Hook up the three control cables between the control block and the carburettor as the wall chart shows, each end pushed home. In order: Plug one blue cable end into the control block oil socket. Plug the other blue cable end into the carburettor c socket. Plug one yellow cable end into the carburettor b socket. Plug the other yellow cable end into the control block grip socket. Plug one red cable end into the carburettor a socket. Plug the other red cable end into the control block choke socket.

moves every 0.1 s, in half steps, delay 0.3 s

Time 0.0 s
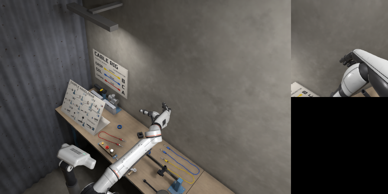C542 R533749499459533585591503542136t521485675i530648677m506649678r482650673l460647646e459759358

hold
B500502499
B500509497
B501518493
B502527489
B502535486
B503543484
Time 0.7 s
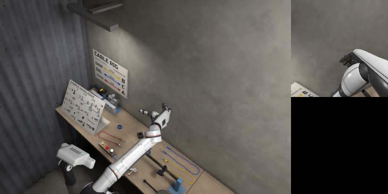C542 R531749500460532586591503541136t521485675i530648677m506649678r482650673l460647646e456759360

B503550481
R497500502 B504555478
B504560476
B505564475
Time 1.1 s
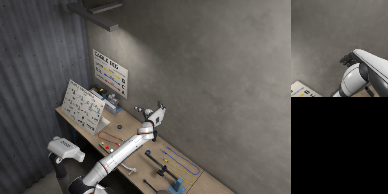C542 R523749505464532587593503537136t521485675i530648677m506649678r482650673l460647646e444759367

B505568473
B505569472
B505571472
B505570473
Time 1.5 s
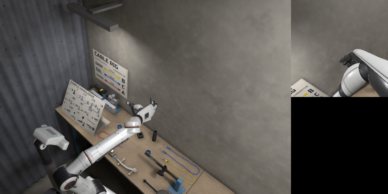C542 R510749514470533590595503531136t521484675i530648677m506649678r482650673l460647646e422759381

B505567474
B504564475
B504562475
B504556478
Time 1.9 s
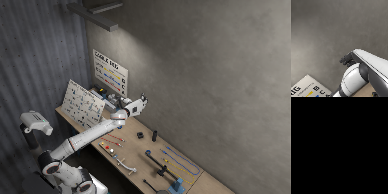C542 R495749526478533592597503522136t521484675i530648677m506649678r482650673l460647646e397759401

B504550480
B503544482
B502537486
B501528489
